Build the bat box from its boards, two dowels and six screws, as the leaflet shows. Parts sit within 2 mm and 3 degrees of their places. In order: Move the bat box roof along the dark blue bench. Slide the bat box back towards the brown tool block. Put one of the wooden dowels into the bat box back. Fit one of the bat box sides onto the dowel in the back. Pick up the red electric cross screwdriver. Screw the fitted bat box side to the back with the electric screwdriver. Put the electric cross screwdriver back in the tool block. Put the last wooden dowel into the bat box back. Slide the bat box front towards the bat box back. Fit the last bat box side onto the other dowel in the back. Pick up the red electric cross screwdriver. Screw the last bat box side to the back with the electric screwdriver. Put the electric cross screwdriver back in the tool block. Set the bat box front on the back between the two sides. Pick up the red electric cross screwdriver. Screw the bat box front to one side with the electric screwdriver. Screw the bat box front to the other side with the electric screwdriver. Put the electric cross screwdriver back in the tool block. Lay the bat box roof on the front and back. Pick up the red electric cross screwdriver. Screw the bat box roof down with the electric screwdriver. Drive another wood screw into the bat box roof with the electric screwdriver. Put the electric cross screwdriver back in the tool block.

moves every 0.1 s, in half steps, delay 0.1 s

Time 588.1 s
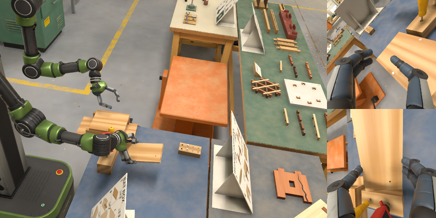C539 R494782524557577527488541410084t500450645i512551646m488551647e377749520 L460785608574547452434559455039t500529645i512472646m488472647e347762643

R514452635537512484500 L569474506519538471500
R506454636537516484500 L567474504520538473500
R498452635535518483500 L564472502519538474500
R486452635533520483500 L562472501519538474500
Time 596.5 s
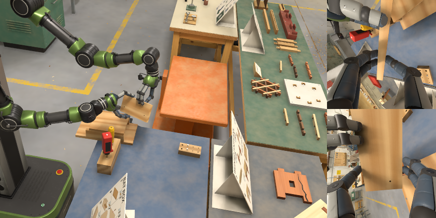C539 R480768583578546542479583448092t500446645i512555647m488555647e347761536 L498757578471576443561561550009t500514644i512488646m488488646e421723623

Rt500491500m500508499
hold
Ri500501500m500501500
hold
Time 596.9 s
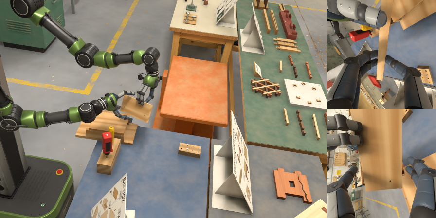C539 R480768583578546542479583448111t500436645i512564647m488564647e347761536 L498757578471576443561561550009t500514644i512488646m488488646e421723623

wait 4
R494496498
R487492494
R473486488
R465478483
R457474479
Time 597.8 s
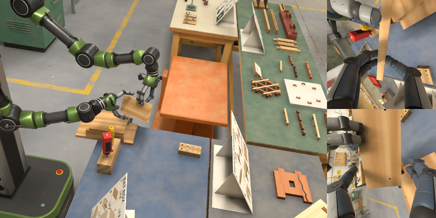C539 R477767581578546542479583448111t500436645i512564647m488564647e344761536 L498757578471576443561561550009t500514644i512488646m488488646e421723623

R460474479
R467480483
R478488489
R488492495
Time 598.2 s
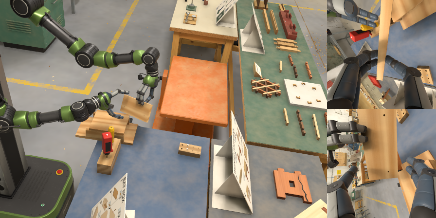C539 R472763578578546542479583448111t500436645i512564647m488564647e339762535 L498757578471576443561561550009t500514644i512488646m488488646e421723623

hold
Lt500471483i500526486m500527485
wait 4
L496502502501504498500
L496506502503508497500
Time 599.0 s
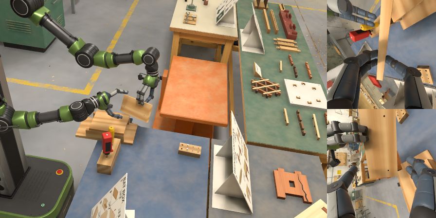C539 R472763578578546542479583448111t500436645i512564647m488564647e339762535 L498757578471577443562561550009t500514644i512488646m488488646e421723623

L494514500506516492500
L493522499511526491500
L491530498513534488500
R498498499 L490536499516540485500
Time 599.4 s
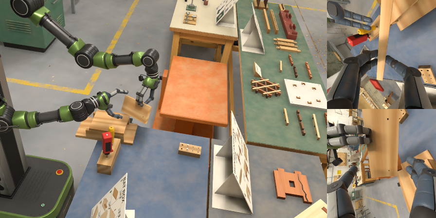C539 R472763578578546542479583448111t500436645i512564647m488564647e339762535 L497761579468580450570556545009t500514644i512488646m488488646e421723622

R502494491500502500500 L489540501516544482500
R510490479500506503500 L489542501517544480500
R522480456500512503500 L490544499518544479500
R533474433500516506500 L492544501519542477500
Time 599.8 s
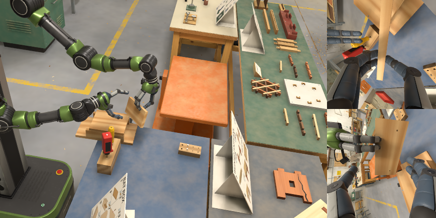C539 R473762575578547540477583449111t500436645i512564647m488564647e340762534 L496768579466588466584544530009t500514644i512488646m488488646e418725619

R540470413500520503500 L490546497518542476500
R542470402502522501500 L487548497518542476500
R537476398500524494500 L479556498518542476500
R532482401501524490500 L469562500518542476500
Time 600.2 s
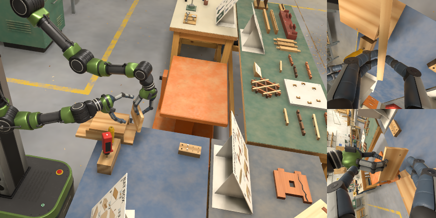C539 R480758560582548532470583453111t500436645i512564647m488564647e344761534 L494776579472595483594530513009t500514644i512488646m488488646e413731617

R522488419499520489500 L455572504519542477500
R512492442501514490500 L444576507518538479500
R506494468 L440578512518532481500
L443572512514524486500
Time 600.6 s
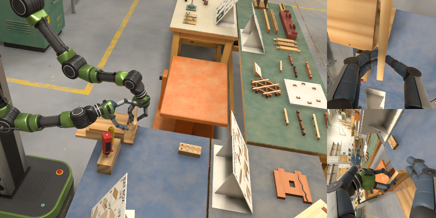C539 R484756549587543524471585455111t500436645i512564647m488564647e344761533 L487789580482598498598518494009t500514644i512488646m488488646e402741618

L451562511511514491500
L462550507504508495500
L475536505
L486524504
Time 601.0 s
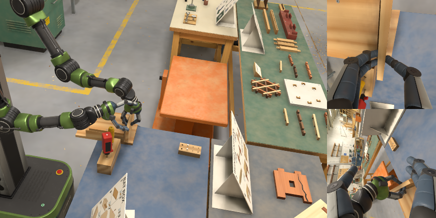C539 R484756548587543524471585455111t500436645i512564647m488564647e345761533 L481798581486599504598515488009t500514644i512488646m488488646e394747620

hold
L496504502
hold
hold
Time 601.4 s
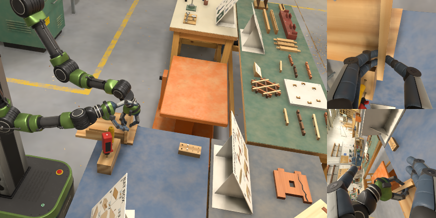C539 R484756548587543524471585455111t500436645i512564647m488564647e345761533 L480800581486599503598515488009t500514644i512488646m488488646e393747620

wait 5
L499496502t500471484
hold
hold
L496500502501500498500
L494504500
L492506501503502497500
L492506501
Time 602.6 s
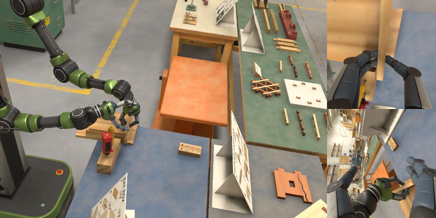C539 R484756548587543524471585455111t500436645i512564647m488564647e345761533 L479800581486599504598514488009t500514644i512488646m488488646e392748620

L493506502
L494504500
hold
hold
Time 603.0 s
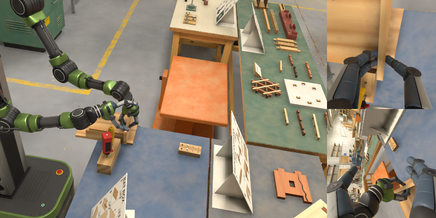C539 R484756548587543524471585455111t500436645i512564647m488564647e345761533 L479802581487599505598513487009t500514644i512488646m488488646e392748620

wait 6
L496498502
hold
hold
hold
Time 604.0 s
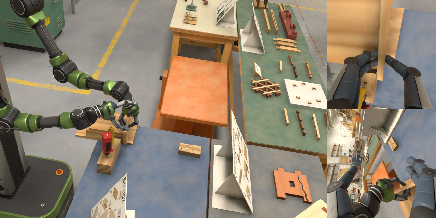C539 R484756548587543524471585455111t500436645i512564647m488564647e345761533 L478802581487599505598513487010t500515644i512488646m488488646e391748621

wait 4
Lt500485494i500514494m500515494
Lt500499500i500501500m500501500
Lt500501500i500499500m500499500
Lt500502500i500497500m500497500
Lt500503499i500497499m500497499
Lt500508500i500490500m500489500
Lt500511500i500490500m500489500
Lt500507501
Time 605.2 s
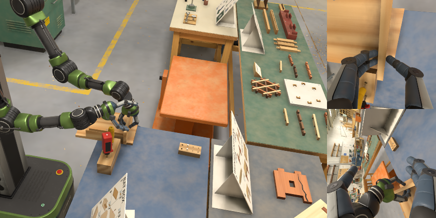C539 R484756548587543524471585455111t500436645i512564647m488564647e345761533 L478802581487599505598514487025t500522644i512480646m488480646e391748621

Li500496500
Lm500498500
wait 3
L499496502
L500488500
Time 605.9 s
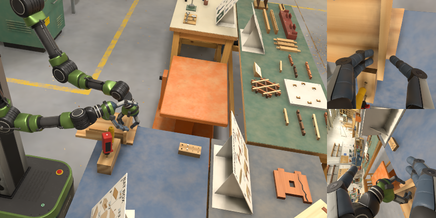C539 R484756548587543524471585455111t500436645i512564647m488564647e345761533 L478802582487599505598514487036t500527645i512475646m488474647e391748621

L501478498
L503466500
L504458498
L503458500499498502500
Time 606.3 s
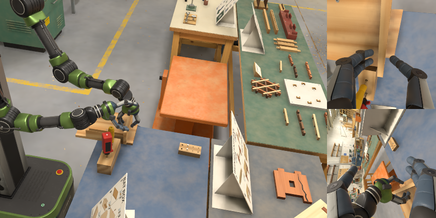C539 R484756548587543524471585455111t500436645i512564647m488564647e345761533 L479797581487599505598513487036t500527645i512475646m488474647e392748620

L503466500
L500478500
L500488500500500500500
hold
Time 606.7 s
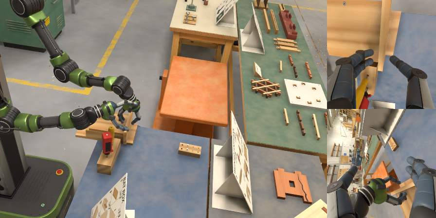C539 R484756548587543524471585455111t500436645i512564647m488564647e345761533 L480793581486599504598514488036t500527645i512474646m488474647e393747620

hold
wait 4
R491496498496500499500t500509500i500492500m500492500 L499488502500504500500
R481492494491498498500t500513500i500489500m500488500 L500480500500506500500
R463484485481496497500t500513500i500489500m500489500 L504484495
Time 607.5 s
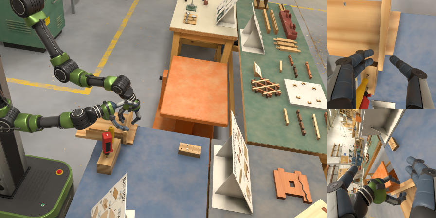C539 R483756548587543523471584455102t500440645i512559647m488560647e344761533 L480792581486599504598514487036t500527645i512474646m488474647e393747620

R448476474471492497500t500512500i500489500m500489500 L506496492497500500500
R431470460463490495500t500513500i500489500m500488500 L505504491
R424470451455486494500t500512500i500489500m500488500
R421476441455482491500t500505500i500490500m500490500
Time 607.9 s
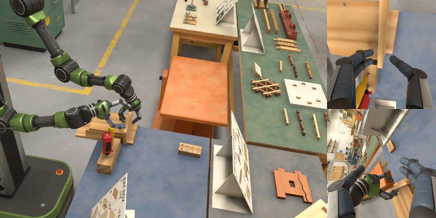C539 R475752543588544520475577441071t500457645i512545647m488545647e337762533 L481792580486599504598514486036t500527645i512474646m488474647e395746619

R423484440457480489500t500503500i500495500m500495500
R426496442458476485500t500501500i500500499m500499500 L499498502
R428506449460474482500t500507499i500497499m500496499
R430518459461474478500t500501500i500498500m500498500
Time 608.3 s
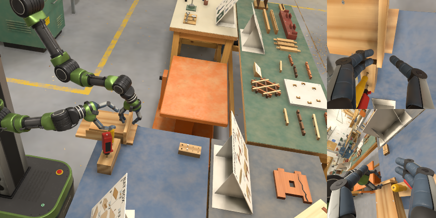C539 R463750534588543519488561422061t500461645i512539646m488539647e332762534 L481792580486599503598514486036t500527645i512474646m488474647e395746619

R431528467463474476500t500505500i500495500m500495500
R435542474461476475500t500498500i500499500m500501500
R440554481461476475500t500498500m500501500
R448566484462478473500
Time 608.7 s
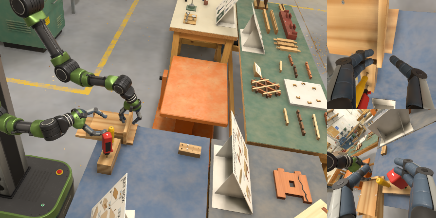C539 R453755528591535523507543410055t500464645i512536646m488536647e326762536 L481792580486599503598514486036t500527645i512474646m488474647e395746619

R454578487462478473500
R461588488462478473500
R466596487464478472500
R473594488468478473500
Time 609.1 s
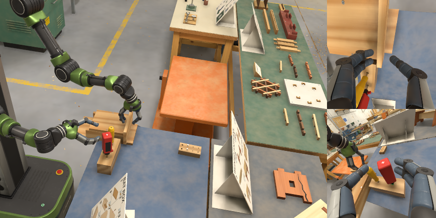C539 R445768526592526528523521405057t500462645i512537646m488537646e324761538 L481792580486599503598514486036t500527645i512474646m488474647e395746619

R481588489471480475500
R487568491479484482500
R492546494485490487500
R495524496492494494500
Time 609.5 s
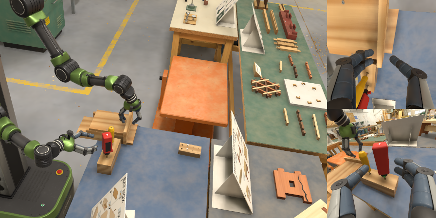C539 R442781524592518535535503406057t500462645i512537646m488537646e327762537 L481792580486599503598514486036t500527645i512474646m488474647e395746619

hold
hold
hold
hold
hold
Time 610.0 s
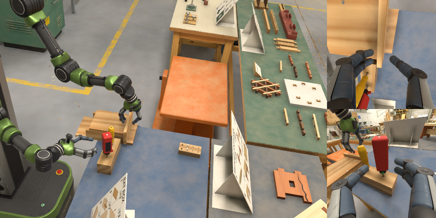C539 R442783523592518536536500407057t500462645i512537646m488537646e328762537 L481792580486599503598514486036t500527645i512474646m488474647e395746619

hold
R502500504
R508500506
R521502510
R531504513
R543508518
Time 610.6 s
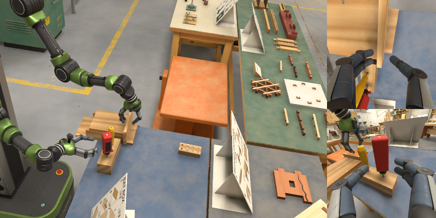C539 R444784524592518536536500407057t500462645i512537646m488537646e329762536 L481792580486599503598514486036t500527645i512474646m488474647e395746619

R548508520
R547508522
R544506519498498499500
R535506517
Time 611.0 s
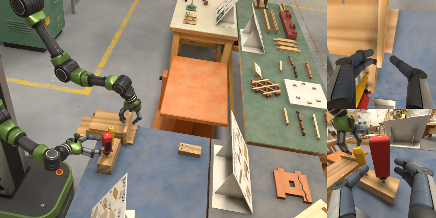C539 R452785527592517536536500407057t500462645i512537646m488537646e333762533 L481792580486599503598514486036t500527645i512474646m488474647e395746619

R528504513
R518502510500500500500
R510500506
hold
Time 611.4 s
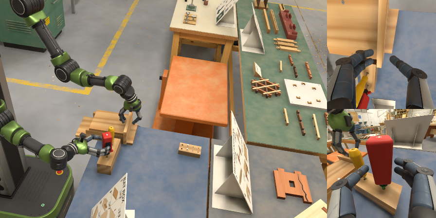C539 R457786529591517537537499407057t500462645i512537646m488537646e336762531 L481792580486599503598514486036t500527645i512474646m488474647e395746619

hold
hold
Rt500504500i500496500m500496500
Rt500505500i500495500m500495500
Rt500505500m500495500
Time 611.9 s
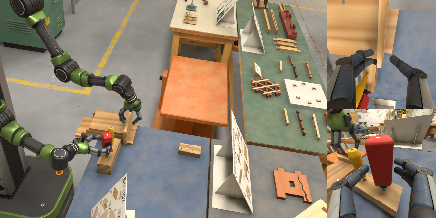C539 R457786529592517536537500407052t500465645i512534646m488534647e337762531 L481792580486599503598514486036t500527645i512474646m488474647e395746619

Rt500505500i500495500m500495500
Rt500505500i500496500m500495500
Rt500504500i500495500m500495500
Rt500504500i500496500m500495500
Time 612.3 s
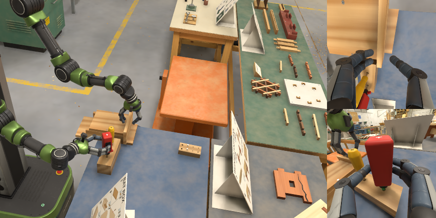C539 R457786529592517536537500407041t500471645i512529646m488528647e337762531 L481792580486599503598514486036t500527645i512474646m488474647e395746619

Rt500501500i500496500m500495500
Rt500506499i500496499m500495499
Rt500519493i500486496m500485495
Rt500532486i500477492m500476491
Rt500534484i500474491m500473490
Ri500472490m500472489
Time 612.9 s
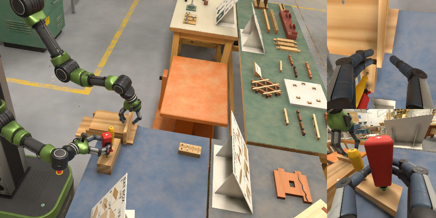C539 R457786529592517536537500407035t500474644i512527646m488527646e337762531 L481792580486599503598514486036t500527645i512474646m488474647e395746619

R499498502
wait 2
R499492502
R499482502
R499464502
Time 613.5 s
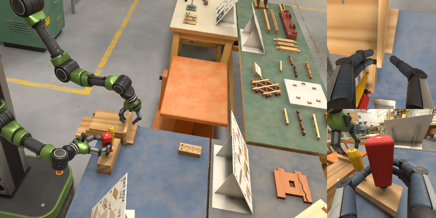C539 R457786529592517536537500407035t500474644i512527646m488527646e336762531 L481792580486599503598514486036t500527645i512474646m488474647e395746619

R499446502
R499430502
R496420502
R496416502
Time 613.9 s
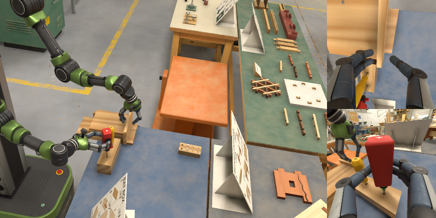C539 R457776529592518536537500407035t500474644i512527646m488527646e336762532 L481792580486599503598514486036t500527645i512474646m488474647e395746619

R496418502
R499434502
R499452502
R499472502
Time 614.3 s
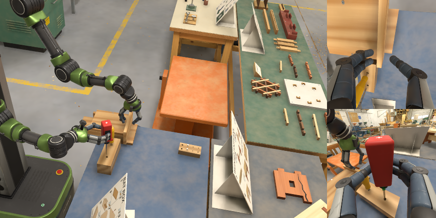C539 R457765529591518536537500407035t500474644i512527646m488527646e336762532 L481792580486599503598514486036t500527645i512474646m488474647e395746619

hold
hold
hold
hold
B502498503
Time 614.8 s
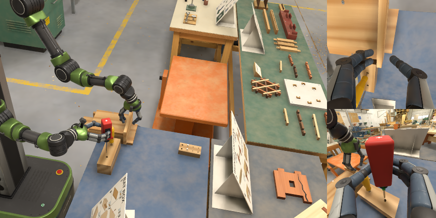C539 R457764529592517536537500407035t500474644i512527646m488527646e336762532 L481792580486599503598514486036t500527645i512474646m488474647e395746619

B509493511
B520486523
B531479535
Rt500531486m500471489 B540473546
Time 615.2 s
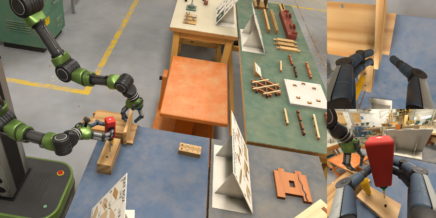C539 R466763532589517542542499409035t500474644i512527646m488527646e346762527 L487791584487599502599514492036t500527645i512474646m488474647e399746617

B548469554
R501500498 B553466560
B556464563
B556463565
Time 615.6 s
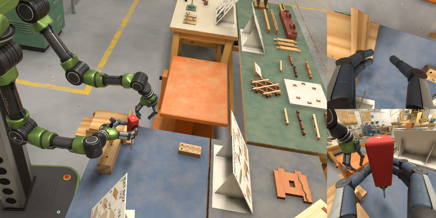C539 R494764540581517556557500418035t500474644i512527646m488526646e375762516 L506792595486599500599514508036t500527645i512474646m488474647e413746614

L495498503500500500500 B555464563
B550467558
B544471550
B536476541
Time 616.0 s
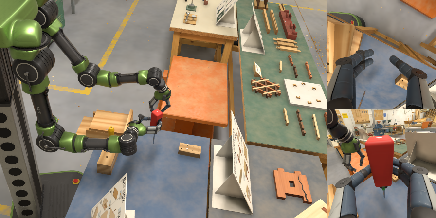C539 R520764554571517569570500428035t500474644i512527646m488526646e406762510 L522792609486599498596514525036t500527645i512474646m488474647e427746613

B526482531
B515490519
hold
hold
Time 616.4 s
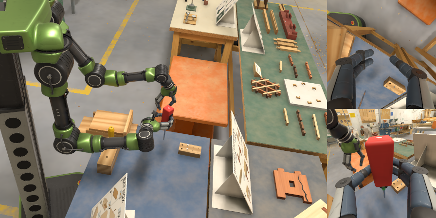C539 R528764561566517573574500433035t500474644i512527646m488526646e417762509 L527792616486599497594514531036t500527645i512474646m488474647e432746614

hold
L500498500
hold
hold
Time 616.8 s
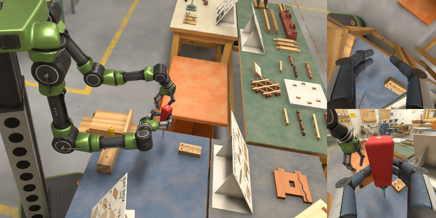C539 R527764560566517573574500433035t500474644i512527646m488526646e417762509 L526792616486599497594514531036t500527645i512474646m488474647e432746614

hold
hold
hold
hold
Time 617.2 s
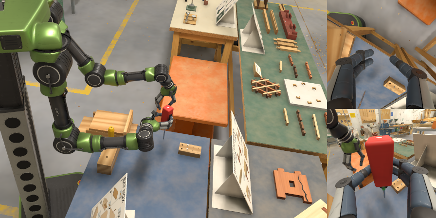C539 R527764560566517573574500433035t500474644i512527646m488526646e417762509 L527792616486599497594514531036t500527645i512474646m488474647e432746614

hold
hold
hold
R504498501500504500500
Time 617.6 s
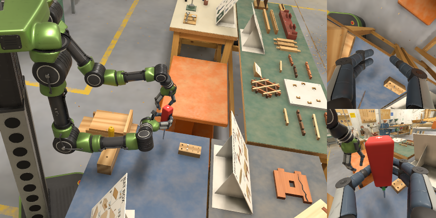C539 R528764560566517573574500433035t500474644i512527646m488526646e417762509 L527792616486599497594514531036t500527645i512474646m488474647e432746614

R512498502500508500500
R529502506500516500500
R546504510500526500500
R568508516498536499500
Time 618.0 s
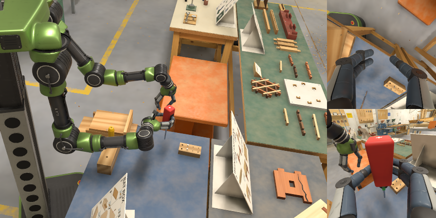C539 R532765561571517568569500427035t500474644i512527646m488526646e418762510 L527792616486599497594514531036t500527645i512474646m488474647e432746614

R583510520498542499500
R593510524500546497500
R594510525500548497500
R590510524500548497500
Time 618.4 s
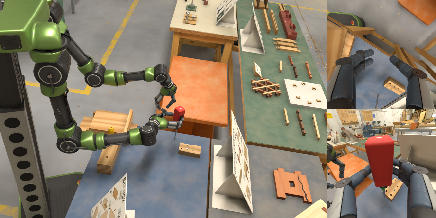C539 R547767564586517549550499413035t500474644i512527646m488526646e422761511 L527792616486599497594514531036t500527645i512474646m488474647e432746614

R581510525500546497500
R567516520500542497500
R551522517500534497500
R531528510500524497500t500531487i500472489m500471488
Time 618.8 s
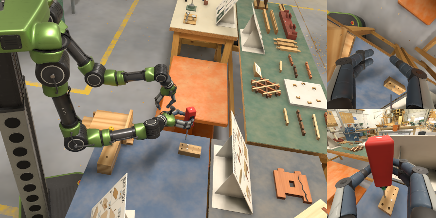C539 R559770567595516527528498404035t500474644i512527646m488526646e427761513 L527792616486599497594514531036t500527645i512474646m488474647e432746614

R516530506
R504526501500506500500
R500518500
hold
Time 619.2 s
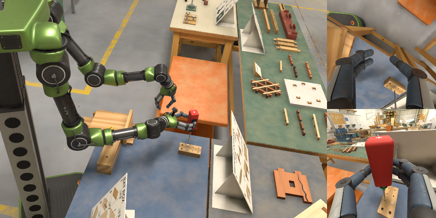C539 R562774568596515521522498402035t500474644i512527646m488526646e429760514 L527792616486599497594514531036t500527645i512474646m488474647e432746614

hold
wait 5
R499500502
R499504502
R499510502
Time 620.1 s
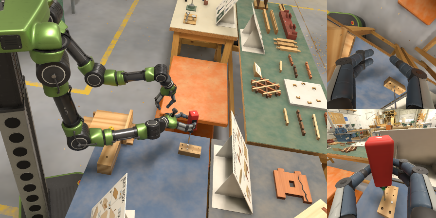C539 R562775568596516521522498402035t500474644i512527646m488526646e429760514 L527792616486599497594514531036t500527645i512474646m488474647e432746614

R499514502
R499514502
R499514502
R499510502
